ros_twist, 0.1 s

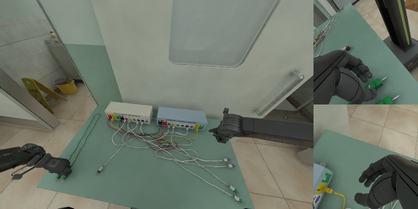R 432 -309 173, 48 35 -80, -22 -84 -50, 19, tips 13 23 104, 20 55 106, 5 55 105, -8 34 55, -18 33 50. L 262 503 24, -15 1 -99, 6 100 0, 19, tips 12 -24 104, 20 -55 105, 6 -55 106, -8 -34 55, -18 -32 50. Base. Camera 133 1 694, 70 0 -71, 1 -100 0

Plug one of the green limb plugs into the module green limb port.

right_twist: {linear: {x: 0.000, y: 0.000, z: 0.000}, angular: {x: 0.00, y: 0.00, z: 0.00}}
right_gripper: {position: 0.019}
right_thumb: {thumb_x: 0.000, thumb_y: 0.000, thumb_z: 0.000}
right_index: {index_x: 0.000, index_y: 0.000, index_z: 0.000}
right_middle: {middle_x: 0.000, middle_y: 0.000, middle_z: 0.000}
right_ring: {ring_x: 0.000, ring_y: 0.000, ring_z: 0.000}
right_little: {little_x: 0.000, little_y: 0.000, little_z: 0.000}
left_twist: {linear: {x: -0.001, y: -0.001, z: -0.010}, angular: {x: 0.00, y: 0.00, z: 0.00}}
left_gripper: {position: 0.019}
left_thumb: {thumb_x: 0.000, thumb_y: 0.000, thumb_z: 0.000}
left_index: {index_x: 0.000, index_y: 0.000, index_z: 0.000}
left_middle: {middle_x: 0.000, middle_y: 0.000, middle_z: 0.000}
left_ring: {ring_x: 0.000, ring_y: 0.000, ring_z: 0.000}
left_little: {little_x: 0.000, little_y: 0.000, little_z: 0.000}
cmd_vel: {linear: {x: 0.000, y: 0.000}, angular: {z: 0.00}}
